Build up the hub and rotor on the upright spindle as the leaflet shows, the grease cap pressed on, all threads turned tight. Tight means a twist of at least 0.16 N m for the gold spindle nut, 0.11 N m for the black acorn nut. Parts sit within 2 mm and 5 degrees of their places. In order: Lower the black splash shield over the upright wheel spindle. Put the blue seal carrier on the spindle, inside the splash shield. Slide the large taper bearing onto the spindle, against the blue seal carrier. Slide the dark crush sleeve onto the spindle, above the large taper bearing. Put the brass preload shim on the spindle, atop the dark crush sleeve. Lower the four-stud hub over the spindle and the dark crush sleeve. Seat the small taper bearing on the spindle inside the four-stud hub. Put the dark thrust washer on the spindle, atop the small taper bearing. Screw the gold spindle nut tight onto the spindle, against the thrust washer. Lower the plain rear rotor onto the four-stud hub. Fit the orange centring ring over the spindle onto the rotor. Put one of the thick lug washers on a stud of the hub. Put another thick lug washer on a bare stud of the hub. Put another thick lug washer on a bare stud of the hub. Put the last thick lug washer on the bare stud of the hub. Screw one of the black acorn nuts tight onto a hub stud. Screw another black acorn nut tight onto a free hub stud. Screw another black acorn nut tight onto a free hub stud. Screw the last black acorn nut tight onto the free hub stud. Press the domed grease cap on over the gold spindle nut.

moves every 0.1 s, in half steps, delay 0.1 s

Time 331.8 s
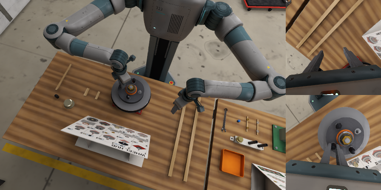C567 R481724358500600500548500412018e405662394 L563720322500600500420500440080e648651325

R501498502500606500500
hold
hold
hold
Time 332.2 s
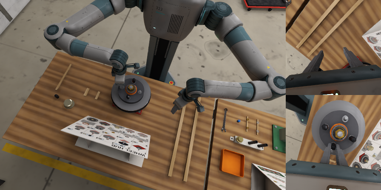C567 R481724358500600500494500400018e405663394 L563720322500600500420500440080e648651325

hold
hold
R501498502498500501510
hold
hold
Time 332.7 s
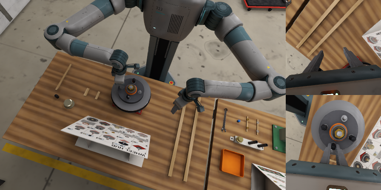C567 R481724358500600500493500400027e405663394 L563720322500600500420500440080e648651325

hold
R501498504500494500500
R501498504500456500500
R501498502500412500500
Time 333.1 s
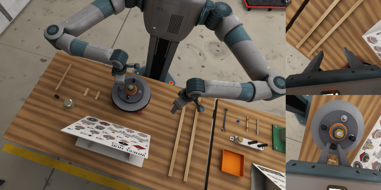C567 R481724358500600500494499400028e405663394 L563720322500600500420500440080e648651325

R501498502500378500500
R501498502500360500500e499484498
R501498502500354500500
R501498502500352500500
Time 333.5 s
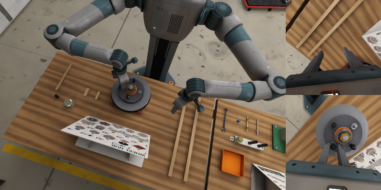C567 R481724358500600500554500416028e405661394 L563720322500600500420500440080e648651325

R501498502500350500500
R499498502500350500500
R499498502500350500500e501486498
R501498502500350500500
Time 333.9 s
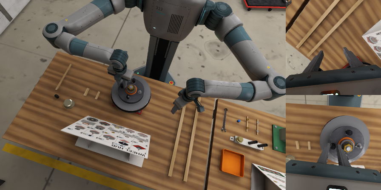C567 R481724358500600500598500481028e404659394 L563720322500600500420500440080e648651325

R501498502500350500500
R501498504500350500500
R501498504500350500500
R501498502500350500500e499488498
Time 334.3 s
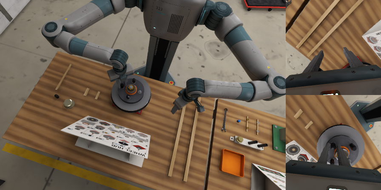C567 R481724358500600500587500549028e404658394 L563720322500600500420500440080e648651325

R501498502500350500500
R501498502500352500500
R501498502500352500500
R501498502500350500500e501490498
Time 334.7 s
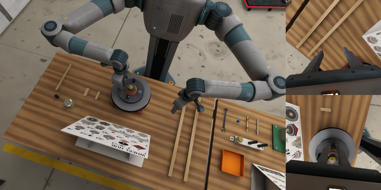C567 R481724358500600500515500599028e404656393 L563720322500600500420500440080e648651325

R501498502500350500500
R499498502500350500500
R501498502500350500500
R499498502500350500500e503486497
